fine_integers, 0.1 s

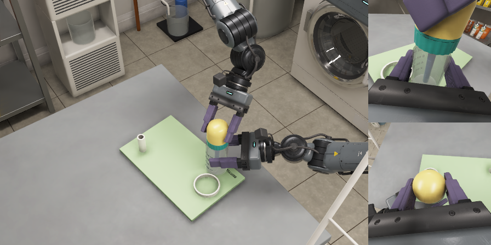R 523 23 967, 65 29 -70, 40 -92 0, 57. L 523 18 882, 75 -64 -18, -65 -76 0, 62. Camera 1011 632 1891, -36 -56 -75, -83 56 -3
52321,2295,96718,-27024,-5599,-11259,5695,52298,1807,88163,19861,-7393,16612,6153

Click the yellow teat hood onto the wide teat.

52203,2249,96522,-27063,-5628,-11175,4696,52193,1762,88201,19818,-7375,16656,5189
